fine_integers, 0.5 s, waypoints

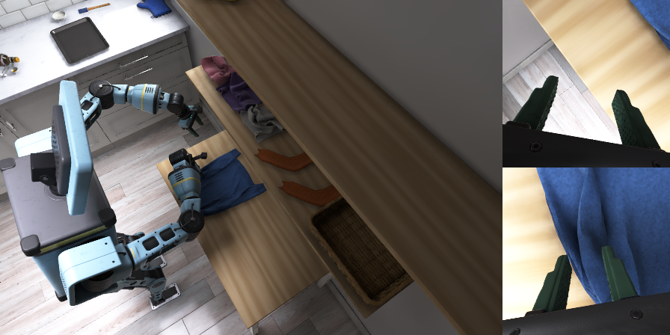R 506 95 877, 33 9 -94, 2 -100 -8, 35. L 609 292 913, 30 -20 -93, -75 -65 -10, 60. Base. Camera 322 -699 2236, 26 43 -87, 85 -53 -1
50555,9543,87657,-30130,-160,-5166,3451,60935,29209,91291,27504,-12859,5617,5997,0,0,0

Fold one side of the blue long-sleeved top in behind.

52133,9958,83653,-30733,-134,-5843,2976,60946,29222,91254,27505,-12838,5611,5997,-8,5,1
